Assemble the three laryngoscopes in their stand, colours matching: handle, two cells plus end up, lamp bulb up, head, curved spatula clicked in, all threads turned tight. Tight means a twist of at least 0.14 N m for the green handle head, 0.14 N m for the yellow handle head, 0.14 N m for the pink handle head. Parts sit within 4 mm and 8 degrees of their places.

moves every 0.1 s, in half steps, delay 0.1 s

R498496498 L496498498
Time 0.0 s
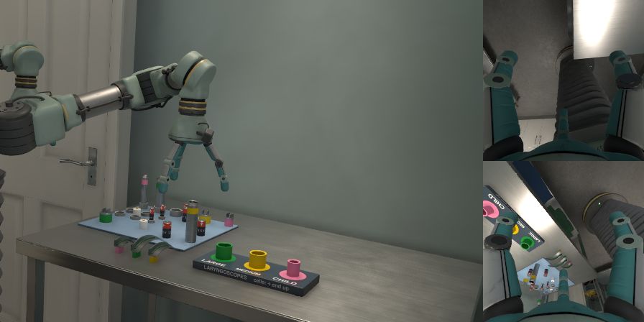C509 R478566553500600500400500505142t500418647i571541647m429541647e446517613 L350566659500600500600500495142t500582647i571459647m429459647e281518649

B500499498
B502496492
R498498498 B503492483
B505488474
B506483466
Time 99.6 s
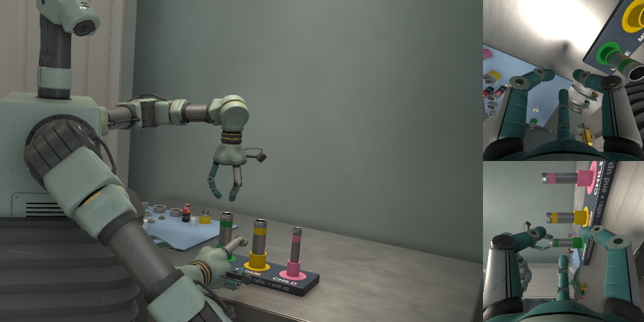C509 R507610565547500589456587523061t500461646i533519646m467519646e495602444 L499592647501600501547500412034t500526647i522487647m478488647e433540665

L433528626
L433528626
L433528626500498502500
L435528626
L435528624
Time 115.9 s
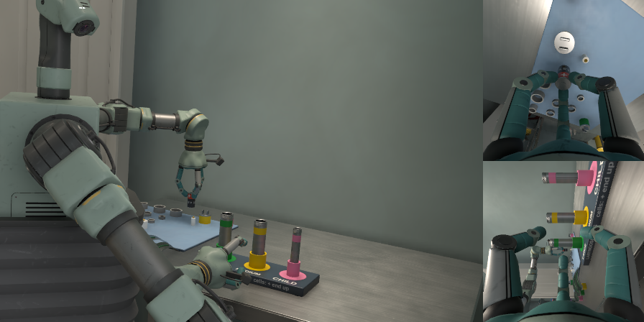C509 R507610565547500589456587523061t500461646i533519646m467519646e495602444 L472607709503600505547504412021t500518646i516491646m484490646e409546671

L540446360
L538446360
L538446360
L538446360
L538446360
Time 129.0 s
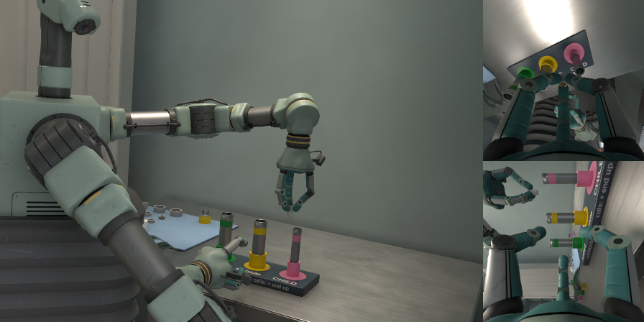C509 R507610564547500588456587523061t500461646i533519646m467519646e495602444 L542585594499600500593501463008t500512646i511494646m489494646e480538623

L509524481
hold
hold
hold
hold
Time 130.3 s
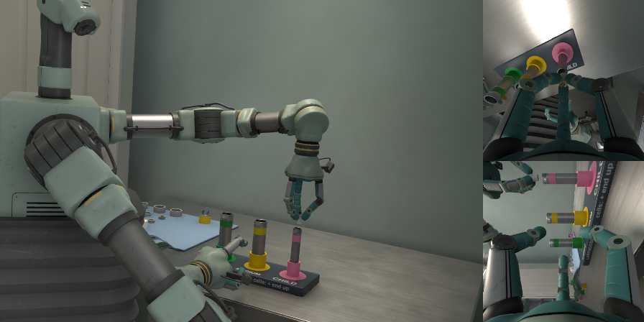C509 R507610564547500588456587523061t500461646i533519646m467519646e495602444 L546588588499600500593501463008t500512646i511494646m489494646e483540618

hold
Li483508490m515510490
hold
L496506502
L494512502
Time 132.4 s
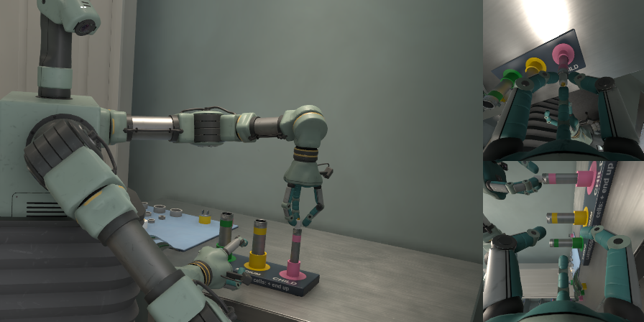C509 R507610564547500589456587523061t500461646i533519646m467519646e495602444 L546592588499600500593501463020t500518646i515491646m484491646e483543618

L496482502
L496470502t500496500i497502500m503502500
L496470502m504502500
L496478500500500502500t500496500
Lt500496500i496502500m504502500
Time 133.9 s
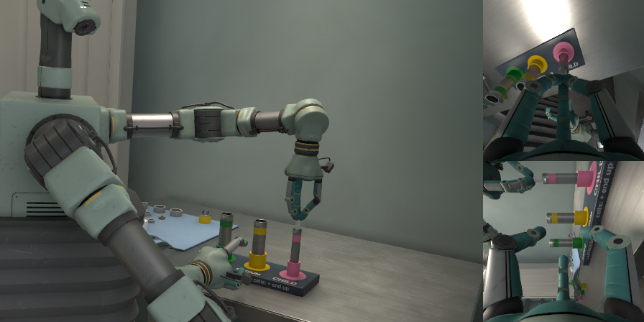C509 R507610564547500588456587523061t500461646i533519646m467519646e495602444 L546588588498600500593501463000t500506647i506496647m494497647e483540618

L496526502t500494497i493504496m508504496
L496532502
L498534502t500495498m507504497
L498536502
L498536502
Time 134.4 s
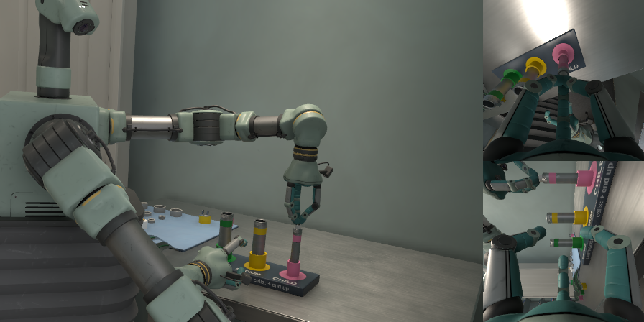C509 R507610564547500588456587523061t500461646i533519646m467519646e495602444 L546592588500600500593500463000t500505646i505497646m496498646e483542618

L496532502
hold
hold
hold
L498512504
L498492504
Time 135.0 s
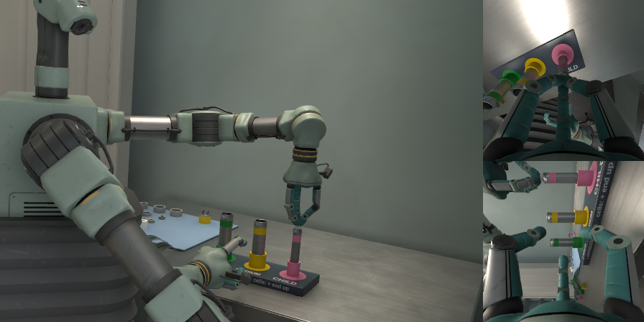C509 R507610564547500589456587523061t500461646i533519646m467519646e495602444 L546592588500600500593499463000t500505646i506497646m497498646e483543618

L496466506e498482498
L487438509500500500500t500496498i494503497m505503497e496466506
L466414526t500499499i499501499m501501498e480454533
L439408544t500505500i504497500m496498499e466450560
L413434566t500513500i511493500m489494499e448470589
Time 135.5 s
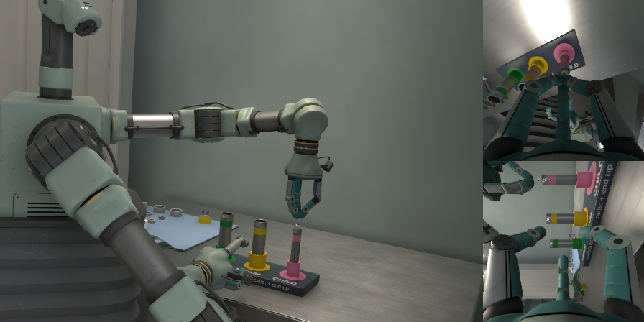C509 R508610564547500588456587523061t500461646i533519646m467519646e495602444 L545585590500600500593500463000t500506646i506497646m495496647e482539620

L398468583t500518500i515491500m485492499e431494608
L391502593e422516613
L389524595e414530610
L387532595e409536604
L387536593
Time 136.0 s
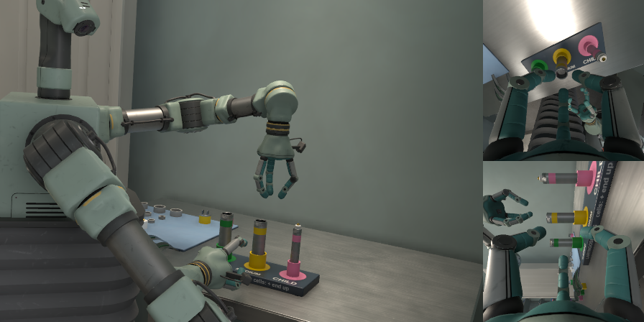C509 R507610564547500589456587523061t500461646i533519646m467519646e495602444 L527579605500600500593500463032t500525646i521488646m480488646e468537640

L388538591
L388538591
L388538591
L390540591
L390538591
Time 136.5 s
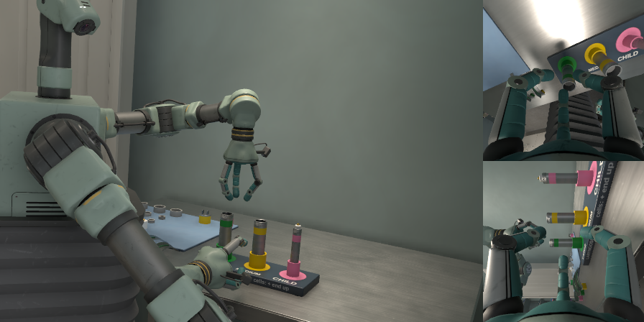C509 R507610564547500589456587523061t500461646i533519646m467519646e495602444 L505587623500600500593500463034t500525646i522487646m479488646e447544659

L390538591
L390538591
L390538591
L390538591
L390538591
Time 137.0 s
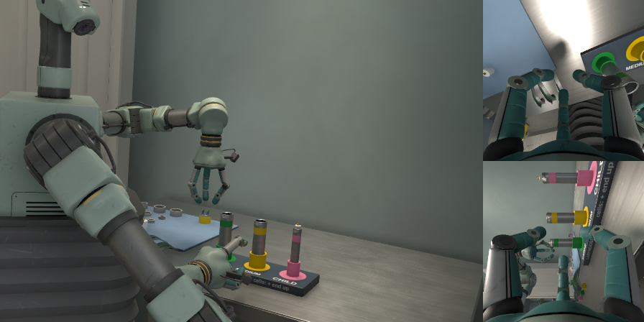C509 R507610565546500589456587523061t500461646i533519646m467519646e495602444 L484595641500600499593500463034t500525646i522487646m479488646e420547669

L390538589
L390538589
L390536589
L390536589
L390536591502502500500
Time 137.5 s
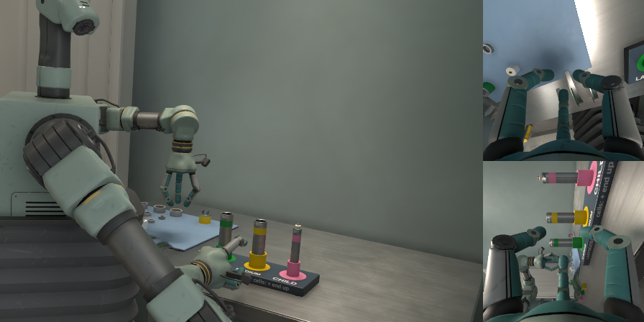C509 R507610565546500589456587523061t500461646i533519646m467519646e495602444 L463603659500600499593500463034t500525646i522487646m479488646e393547671

L390538589
L394540587
L402546580
L428550559
L454552535
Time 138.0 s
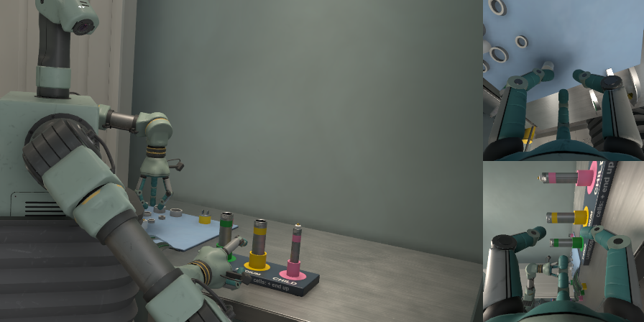C509 R507610565547500589456587523061t500461646i533519646m467519646e495602444 L442611676500600500593500462034t500525646i522487646m479488646e373543668

L477538514
hold
hold
hold
hold
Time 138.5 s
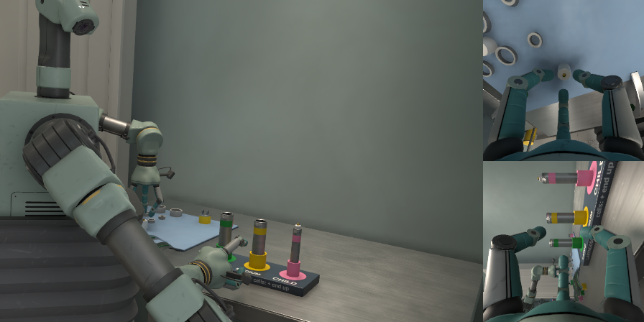C509 R507610565547500588456587523061t500461646i533519646m467519646e495602444 L436619681500600500593500462034t500525646i522487646m479488646e370542667

hold
hold
L500498496
L502496494
hold
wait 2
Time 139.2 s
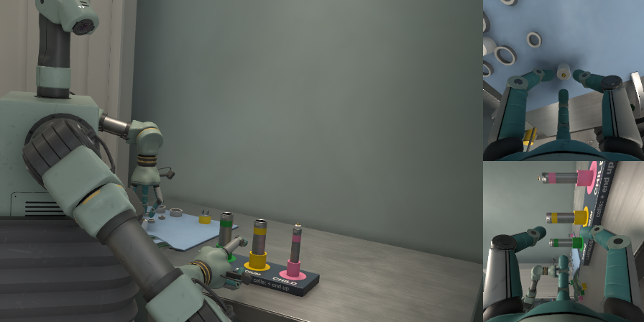C509 R507610565547500588456587523061t500461646i533519646m467519646e495602444 L436619681500600500593500462034t500525646i522487646m479488646e370542667

hold
L500508498
L500520498500498500500
L498528498
L498526498
L498522498
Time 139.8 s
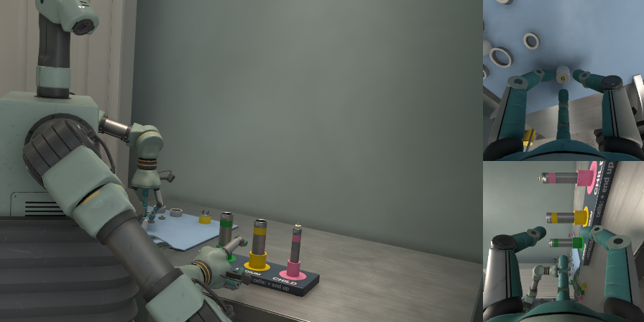C509 R507610565547500588456587523061t500461646i533519646m467519646e495602444 L437622681500600500593500463034t500525646i522487646m479488646e371542667

L498518498t500496500i497502500m503502500
L498514498t500495500i496502500
Li496502500m503502500
Lt500495500i496502500m503502500
L500500498t500495500i496503500m503502500
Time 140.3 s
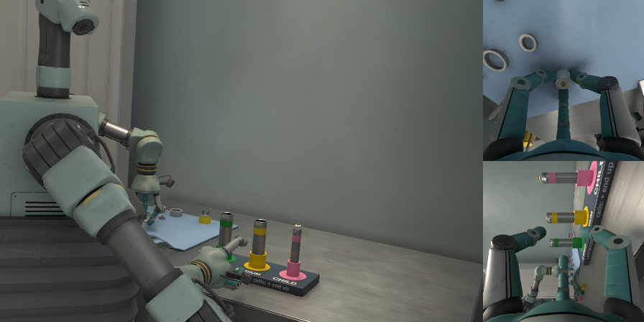C509 R507610565547500589456587523061t500461646i533519646m467519646e495602444 L437626681500600500593500463026t500521646i518489646m482489646e372543667

Lt500495500i496503500m503502500
Lt500498499i497502499m502501499
L498498498t500494496i491505495m509505495
Lt500489494i485509491m515508492
Lt500488494i484509491m516509492
hold
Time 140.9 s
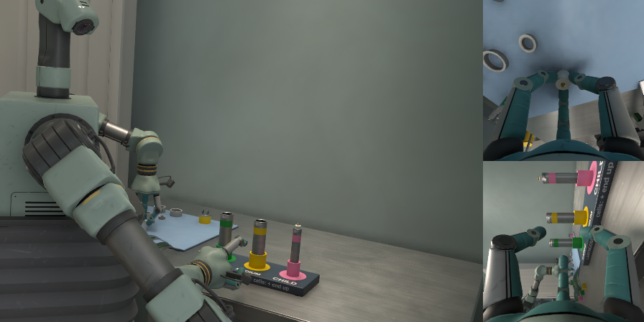C509 R507610565547500588456587523061t500461646i533519646m467519646e495602444 L437626681500600500593500463021t500518646i516490646m483491646e372543667

L498486496i485509492m515508492
L500466496
L513446485
L534430464
L558426440
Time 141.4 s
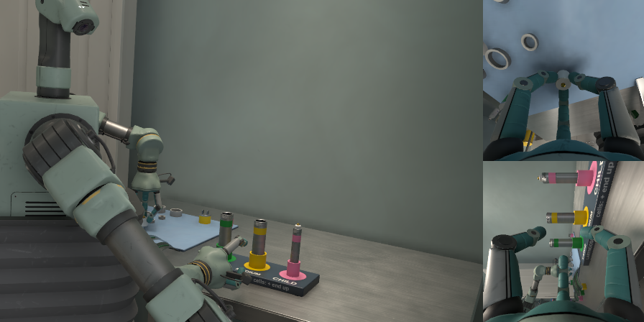C509 R507610565547500589456587523061t500461646i533519646m467519646e495602444 L437622681500600500593500463020t500517646i516491646m484491646e371542667

L578430421
L590434412
L595438406
L597438406
L595440404e615518514
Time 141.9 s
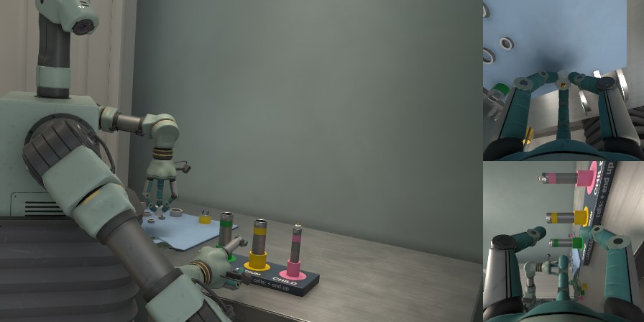C509 R507610565547500588456587523061t500461646i533519646m467519646e495602444 L452610667500600500593500463020t500517646i516491646m484491646e382545670

L595440404
L595440404
L597440404
L597438404
L597438404
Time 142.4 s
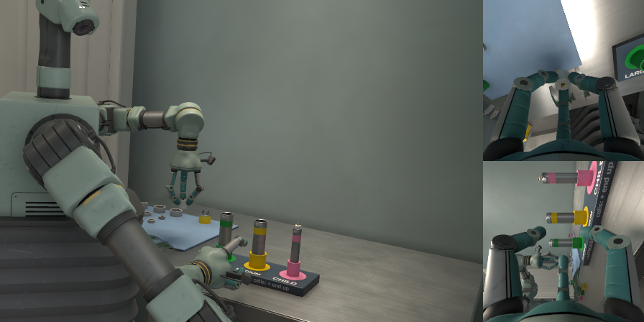C509 R507610565547500588456587523061t500461646i533519646m467519646e495602444 L471599649500600500593500463020t500517646i516491646m484491646e405548671

L595438404
L595440402
L595440402
L595440402
L595440404
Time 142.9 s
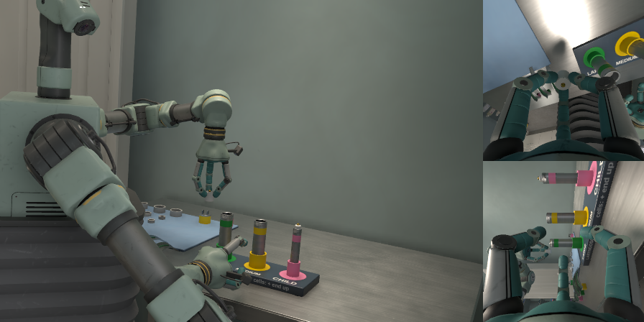C509 R507610565547500588456587523061t500461646i533519646m467519646e495602444 L492586629499600500593501463020t500517646i516491646m484491646e437543664

L597442404
L597444404
L597454402
L599472400
L588506410
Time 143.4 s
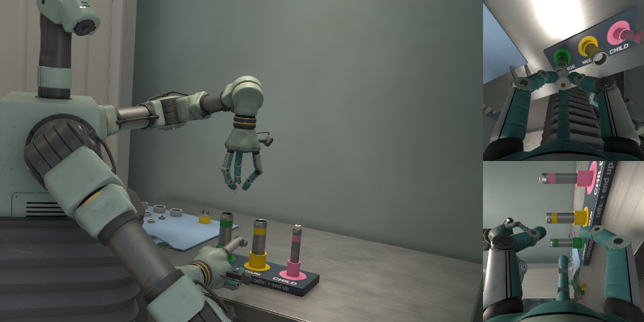C509 R507610564547500588456587523061t500461646i533519646m467519646e495602444 L510577613499600500593501463020t500517646i516491646m484491646e455536652

L569546428
L545570453
L522574475
L507556490
L500532498
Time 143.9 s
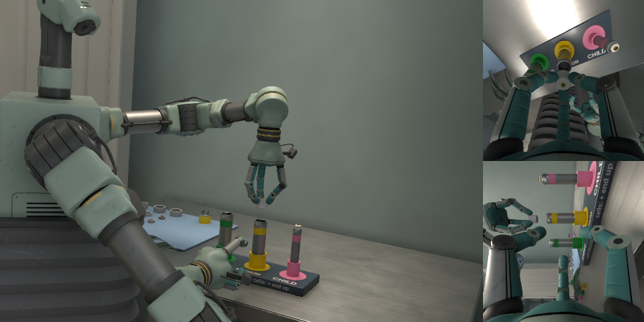C509 R507610564547500588456587523061t500461646i533519646m467519646e495602444 L523584600499600500593501463020t500517646i516491646m484491646e468540641

hold
hold
hold
hold
hold
L496498500
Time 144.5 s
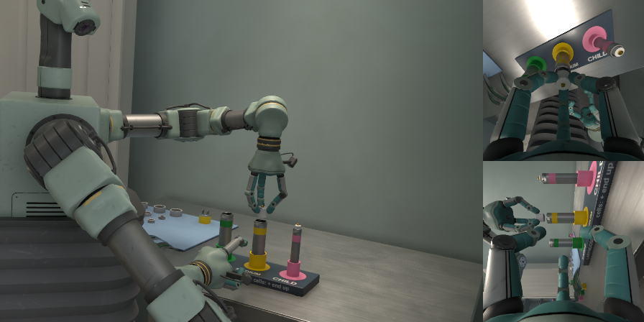C509 R507610564547500588456587523061t500461646i533519646m467519646e495602444 L524588599500600500593500463020t500517646i516491646m484491646e468543641

L496498502
Lt500489495i484508491
L496498502
Le504510498
hold
hold
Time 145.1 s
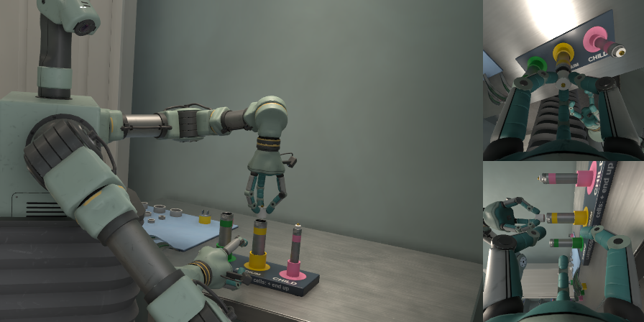C509 R507610564547500588456587523061t500461646i533519646m467519646e495602444 L523588600500600500593500463020t500517646i516490646m484491646e468543641

hold
L498504498498500500500
L498508498
L498514500
L498514500498500500500
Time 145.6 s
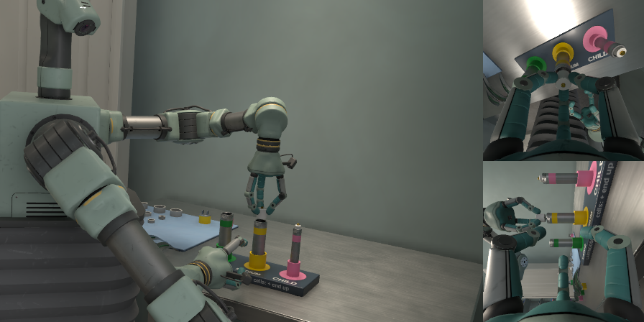C509 R507610564547500589456587523061t500461646i533519646m467519646e495602444 L523589600500600499593500463020t500517646i516490646m484491646e468545641

L498514500
L498514500
hold
hold
hold
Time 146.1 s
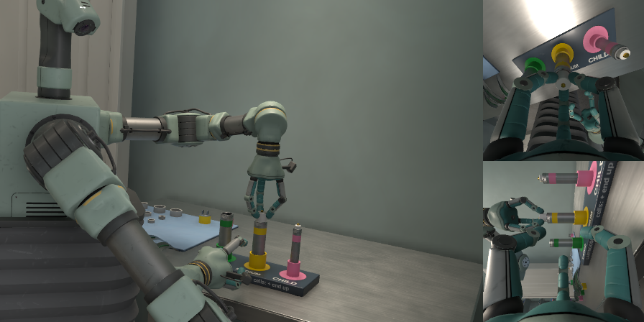C509 R507610564547500589456587523061t500461646i533519646m467519646e495602444 L524592600500600498593500463020t500517646i515490646m483491646e468547641

hold
L496498500t500492496i489506494m512505494
L496494500t500497499i496502498m504502498
Lt500501500i501500500m499500500
Lt500502500i502499500m498499500
Lt500503500i502499500m498499500
Lt500504500i503498500m497498500
Lt500505500i504498500m496497500
Lt500505500i504498500
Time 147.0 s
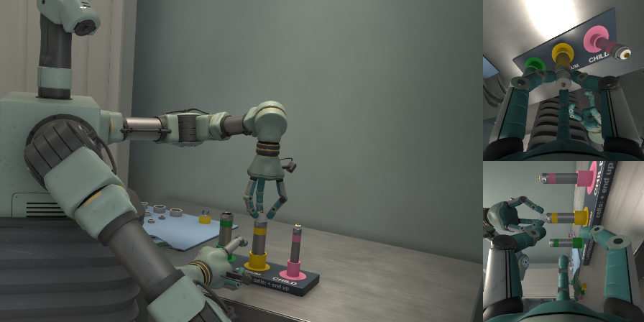C509 R507610564547500589456587523061t500461646i533519646m467519646e495602444 L523592600500600499593500463029t500522646i519489646m480489646e468547641

L498494500
L498482500m499499501
L498470500t500497501i497502501m503501501
L498470500t500489501i491506501m510505501
Lt500489500i490506500m511506500
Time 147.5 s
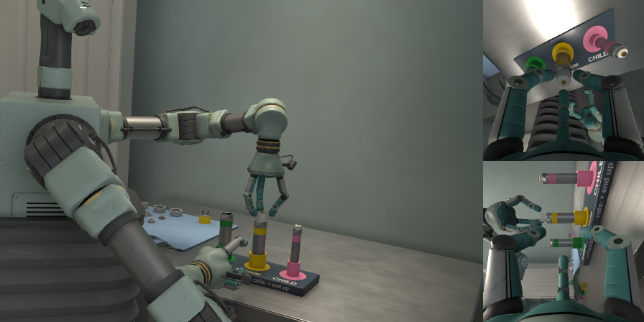C509 R507610564547500588456587523061t500461646i533519646m467519646e495602444 L523589600500600499593500463033t500524647i521488647m478488647e468545641

Lt500497499i496503498m505503498
Lt500490495i487507493m513508493
Lt500497499i496502498m505503498
Lt500489496i488507494m512507494
L496496498t500486493i484509489m516509489
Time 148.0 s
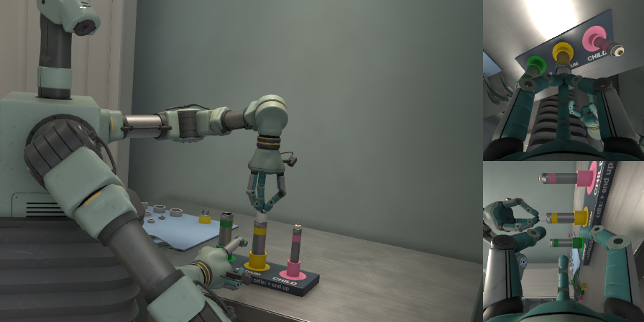C509 R507610564547500588456587523061t500461646i533519646m467519646e495602444 L524588600500600499593500463004t500512644i508495643m492496643e468544641

Lt500484491i481511486m519511486
Lt500505502i505497503m496497503
L498498500t500505502i504497503m497498503
L498506500t500505502i506496503m495497503
L498514500t500498499i498501499m502501498
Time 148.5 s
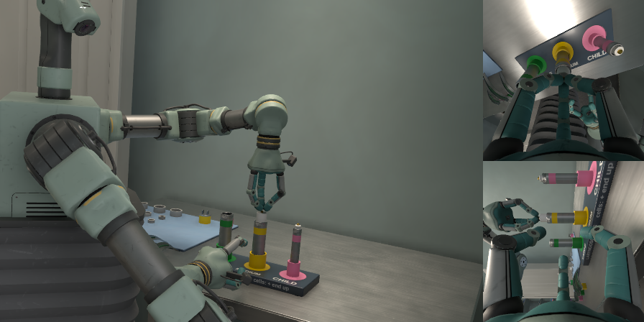C509 R507610564547500588456587523061t500461646i533519646m467519646e495602444 L523588600500600499593500463004t500512645i509495644m492496644e468544641

L496522500t500490495i488507493m512507492
L496524500502500500500t500483491i479512485m521512485
L496528500502500500500t500487493i485509489m516509489
L496530500t500493497i489505494m511505494
L496534500t500498499i494502497m506502497
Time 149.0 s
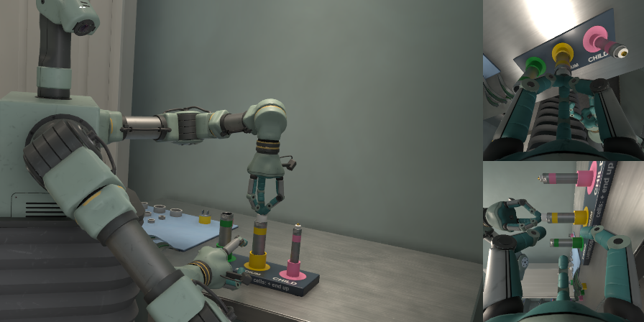C509 R507610564547500588456587523061t500461646i533519646m467519646e495602444 L523591600500600499593500463000t500506642i506498642m495498642e468546641

L498536500502500500500t500502501i499499500m501499500
L498530502t500503502i500499501m500499501
Li500499501
L498522502
hold
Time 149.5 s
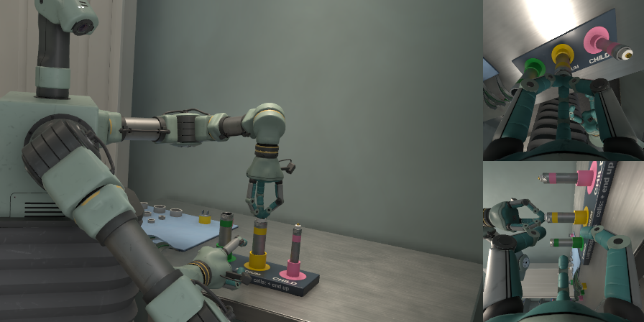C509 R507610564547500589456587523061t500461646i533519646m467519646e495602444 L523593600501600500593499463000t500506642i506497642m495497642e468547641

hold
L498504502
L496484502
L493458508
L483436517t500501501
L459432543i501500500m499499500
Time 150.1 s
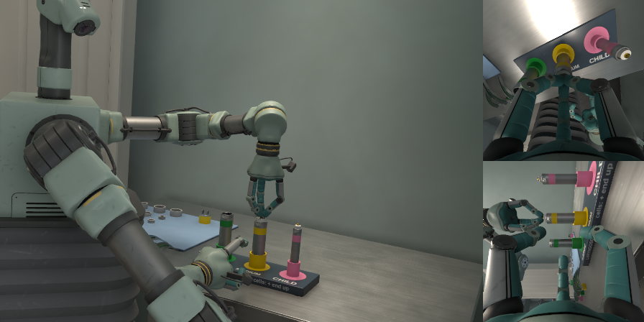C509 R508610564547500588456587523061t500461646i533519646m467519646e495602444 L523590600500600500593500463000t500509644i507497643m494497644e468546641

L431448572t500506501i506496502m493496502e442476558
L413478596t500515501i513492502m486492502
L406502608t500514502i513492502m487492502
L404520612t500510501m490494501
L404528612t500504501i505497501
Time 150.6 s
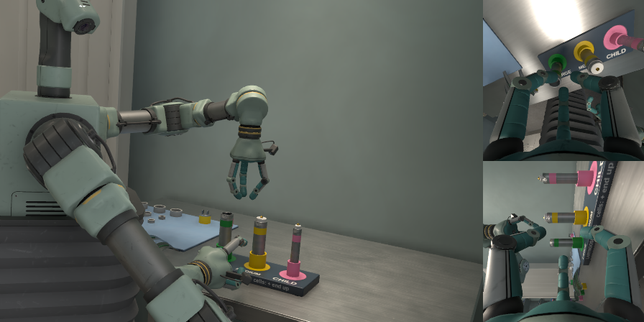C509 R507610564547500589456587523061t500461646i533519646m467519646e495602444 L510584615501600500593499463027t500522646i518490646m482490646e456541652

L404530610
L402530610
L402530610
L402530610
L402530610
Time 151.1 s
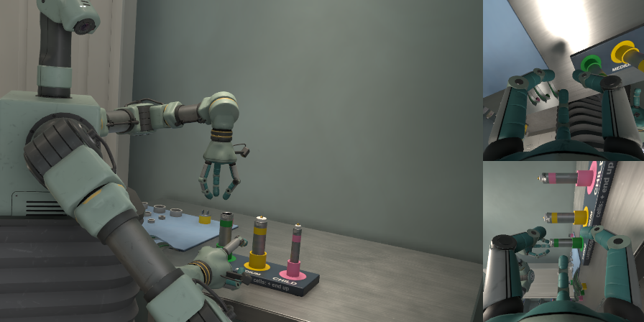C509 R507610565547500589456587523061t500461646i533519646m467519646e495602444 L492590637500600500593500463033t500525646i521488646m478488646e431545666

L402530610
L404528612
L404528610
L404530610
L402530610
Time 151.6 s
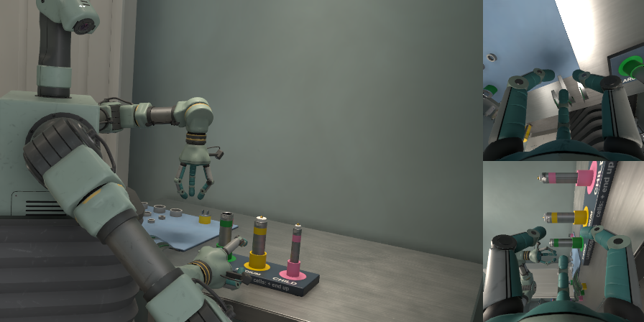C509 R507610565547500589456587523061t500461646i533519646m467519646e495602444 L473597659500600500593500463034t500525646i521488646m478488646e406546671

L402530610
L402528610
L404528610
L404528610
L404528610
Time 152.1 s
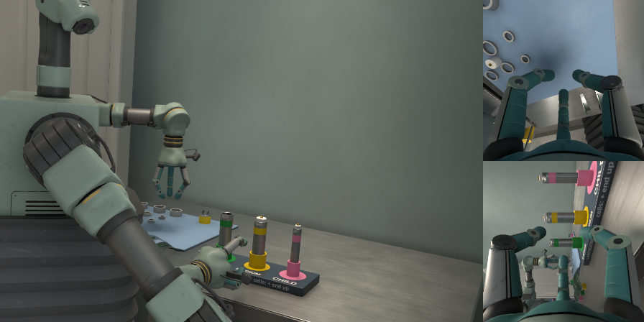C509 R507610565547500589456587523061t500461646i533519646m467519646e495602444 L454603681500600500593500463034t500525646i521488646m478488646e386545671

L402528610
L402528610
L405530608
L407534606
L413538598
